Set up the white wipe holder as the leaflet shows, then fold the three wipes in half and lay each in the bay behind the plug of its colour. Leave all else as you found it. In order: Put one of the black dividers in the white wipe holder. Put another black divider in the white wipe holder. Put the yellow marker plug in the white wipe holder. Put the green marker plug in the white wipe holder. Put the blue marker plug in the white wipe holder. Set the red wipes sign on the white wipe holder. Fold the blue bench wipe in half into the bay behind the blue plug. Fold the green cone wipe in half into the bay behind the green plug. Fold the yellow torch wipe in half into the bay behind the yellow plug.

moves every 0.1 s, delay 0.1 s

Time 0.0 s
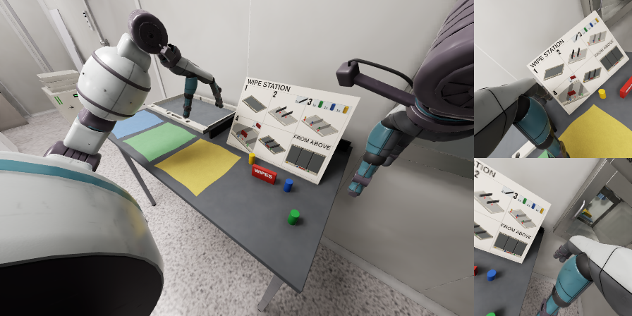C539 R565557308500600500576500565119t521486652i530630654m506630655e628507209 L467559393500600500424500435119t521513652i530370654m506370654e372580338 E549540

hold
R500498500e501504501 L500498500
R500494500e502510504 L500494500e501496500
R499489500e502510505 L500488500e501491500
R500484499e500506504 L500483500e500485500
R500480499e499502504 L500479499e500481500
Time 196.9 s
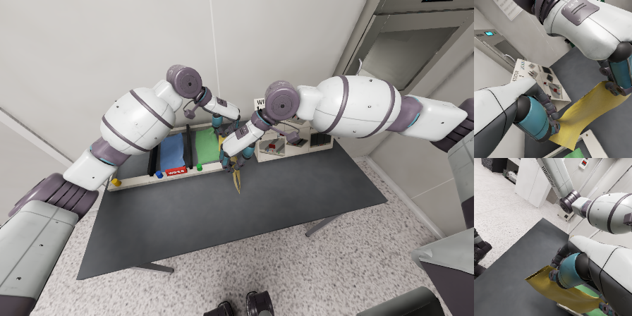C551 R493611329501600500403501477000t524564650i530584653m506572654e629560320 L483611371498600509403500478000t523457652i530437653m506442653e385593288 E485552

R456500511e460508529 L456500511
R456500511 L456500511501500501500
R456500511 L455500511502500501500
R456500511 L455500511
R456500511 L455500510
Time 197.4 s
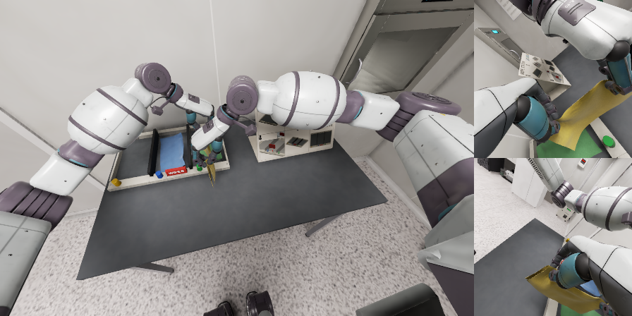C551 R469611336501600500403501477000t524564650i530584653m506572654e606565335 L458611377498599511403500478000t523457652i530437653m506442653e374591281 E485552

R455501511e458502519 L456500510501500501500
R455501511 L455500511
R455500512 L455501512501500501500
R456501513 L455501513502500500500
R456504514 L457504514
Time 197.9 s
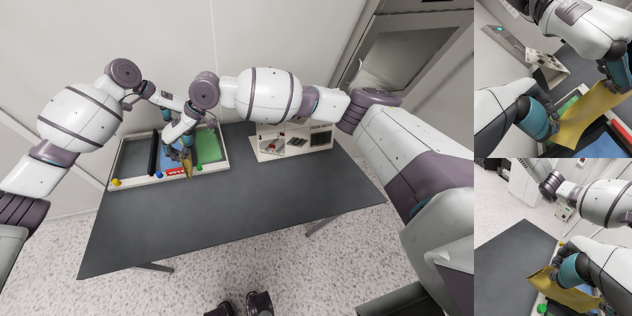C551 R444611342501600500403501477000t524564650i530584653m506572654e581566344 L434611383497599513402500478000t523457652i530437653m506442653e368588276 E485552

R458508516e459503508 L458508516501499501500
R459511519e461503506 L460510519
R460512521e461504504 L461511522502500501500
R461514521e461506502 L462513522
R462514522e461506500 L462514521
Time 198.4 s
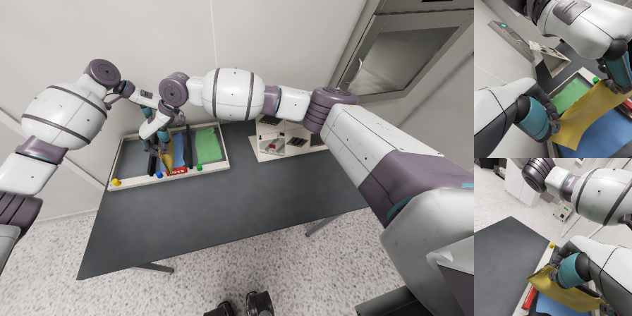C551 R422616352501600500403501477000t524564650i530584653m506572654e558568347 L411617394497599515403500478000t523457652i530437653m506442653e367585277 E485552

R464514520e463505498 L464513520501500501500
R467513518e465504497 L467511518502500501500
R470513514e468505497 L471512514
R472513510e470505496 L472513509
R473514505e473505495 L473513505501499501500
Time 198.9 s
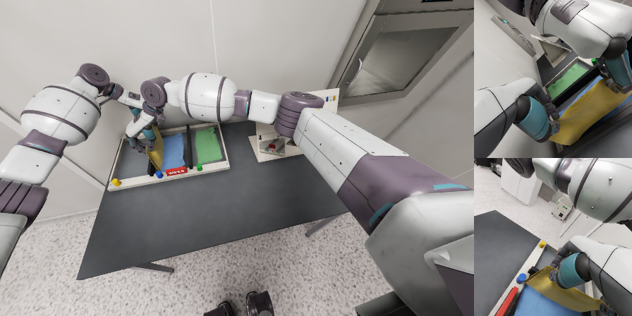C551 R404624360501600499403501477000t524564650i530584653m506572654e538571345 L394624402497599516402501478000t523457652i530437653m506442653e370582282 E485552

R474514501e474505494 L473512501
R475517497e476508493 L475517497
R476517497e477508493 L476517496
R477519496e478508492 L477518496500500501500
R478520495e478508491 L477519496
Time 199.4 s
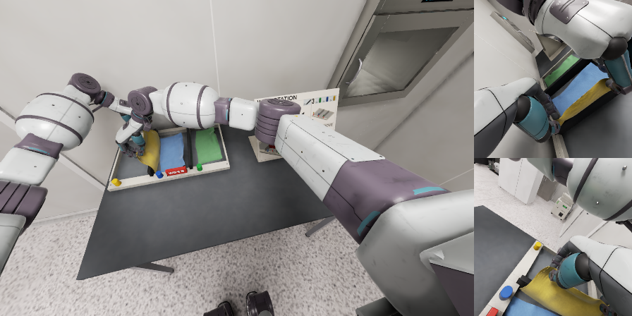C551 R390632359501600500403501477000t524564650i530584653m506572654e524575342 L380633401496598517403500477000t523457652i530437653m506442653e369583281 E485552

R478520495e477508490 L478519495
R478520495e477508490 L478520494
R477519494e476508489 L477519495
R477518494e476501491 L477518495
R476517494e474494492 L477517495
